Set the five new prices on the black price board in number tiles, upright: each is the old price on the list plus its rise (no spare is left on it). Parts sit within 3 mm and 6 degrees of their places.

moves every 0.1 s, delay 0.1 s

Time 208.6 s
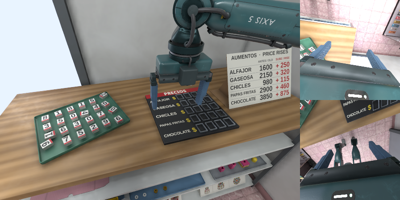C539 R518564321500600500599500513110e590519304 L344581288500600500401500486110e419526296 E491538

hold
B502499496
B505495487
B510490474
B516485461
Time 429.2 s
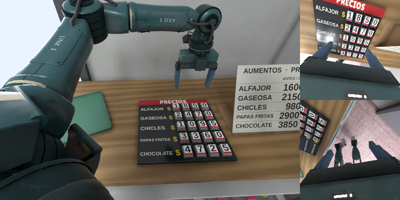C541 R583563275500600500575500434110e617518208 L537577356500600500600500503100e464520342 E540540

hold
hold
L501501499
hold
L500500500
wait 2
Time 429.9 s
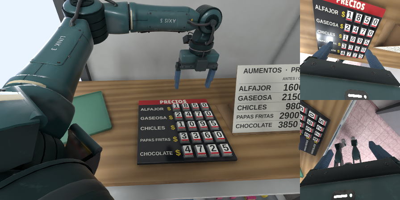C541 R583563275500600500575500434110e617518208 L538577356500600500600500503100e464520342 E540540

hold
hold
hold
hold
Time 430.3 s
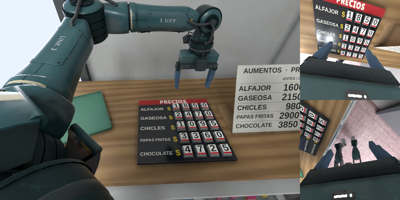C541 R583563275500600500575500434110e617518208 L537577356500600500600500503100e464520342 E540540

hold
hold
hold
hold
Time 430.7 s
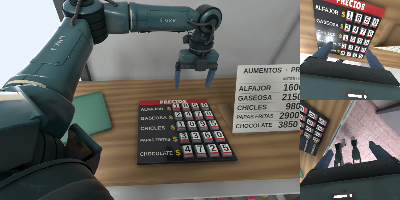C541 R583563275500600500575500434110e617518208 L537577356500600500600500503100e464520342 E540540

done
